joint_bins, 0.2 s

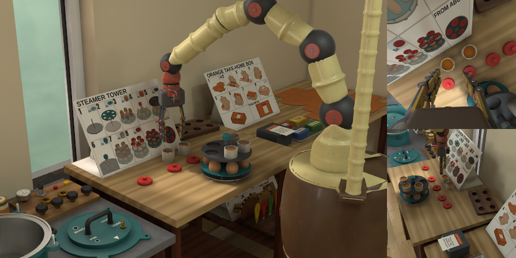R joints 15 23 27 80 1 51 43, 644 -156 113, -1 1 -100, -84 -54 1, 61. Torso joints 226. Base. Camera 75 1824 928, 22 -91 -36, -97 -24 0

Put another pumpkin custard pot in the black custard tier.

128 140 128 118 127 126 123 118 128 128 128 128
